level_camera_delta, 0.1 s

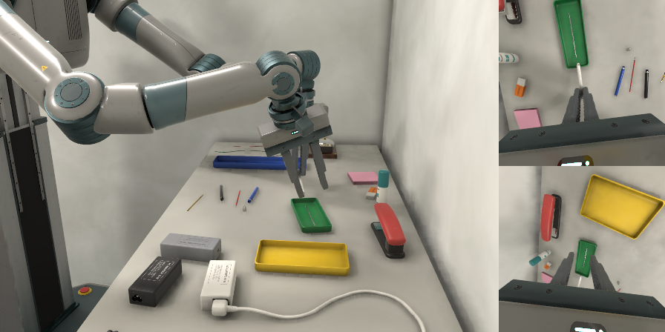R 121 345 891, 29 91 30, -95 32 -6, 40. L 119 387 1109, 0 100 -1, -100 0 -7, 8. Camera 454, 0 32 95, 100 2 0

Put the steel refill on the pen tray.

R500500501 L484501513486507501492
